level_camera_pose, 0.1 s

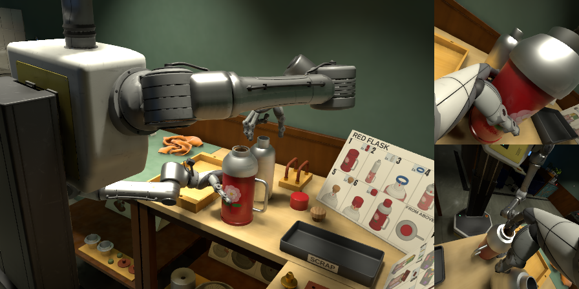R 172 437 1151, 3 100 -6, -99 2 -15, 87, tips 10 -1 134, 26 102 136, 7 103 136, -11 43 71. L 93 651 1158, 82 34 -46, -49 0 -87, 104, tips 9 12 132, 25 -110 134, 7 -110 135, -10 -109 132. Base. Camera 752, 1 38 92, 100 -3 0
R543609538503600494401502485087t500500500i500500500m500500500r500500500 L523663539582534454451500413104t500500500i500500500m500500500r500500500 B500500500

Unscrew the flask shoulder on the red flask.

R535608538500600497402500521088 L523663539582534454451500413091t499459501i498538503m498520500r500509501
